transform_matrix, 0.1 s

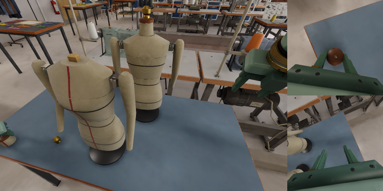R 459 -301 339, 37 -17 -91, -42 -91 -1, 54. L 517 620 43, 39 30 -87, 61 -79 0, 48. Base. Head -2 41. Camera 195 -2 559, 75 -2 -66, -3 -100 0
right matrix: 0.826 -0.423 0.373 0.459 -0.389 -0.906 -0.167 -0.301 0.408 -0.007 -0.913 0.339; gripper: 0.054
left matrix: 0.687 0.612 0.392 0.517 0.532 -0.791 0.302 0.620 0.495 0.001 -0.869 0.043; gripper: 0.048
base: 0.000 0.000 0.000
head: -0.030 0.720

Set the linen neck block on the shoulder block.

right matrix: 0.826 -0.423 0.372 0.459 -0.389 -0.906 -0.167 -0.301 0.408 -0.007 -0.913 0.339
left matrix: 0.687 0.611 0.392 0.518 0.531 -0.792 0.302 0.620 0.495 0.001 -0.869 0.044; gripper: 0.015
